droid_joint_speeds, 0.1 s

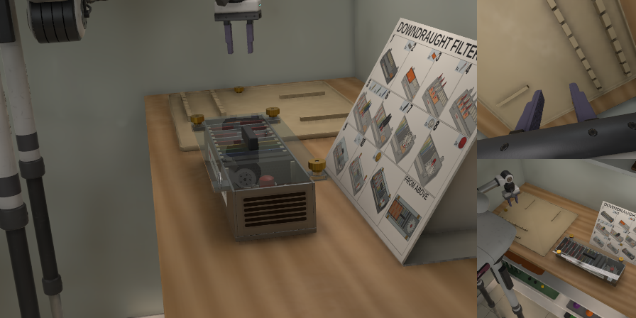R joints -85 97 84 105 81 94 91, 654 262 942, 0 0 -100, -94 35 0, 40. Torso joints 603. Base. Camera 393 -1544 1232, 12 94 -30, 99 -15 -6

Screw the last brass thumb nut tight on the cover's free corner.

[-0.10, -0.10, 0.14, -0.56, 0.16, -0.09, -0.40, 0.63, -0.002, 0.000, 0.000, 0.00]
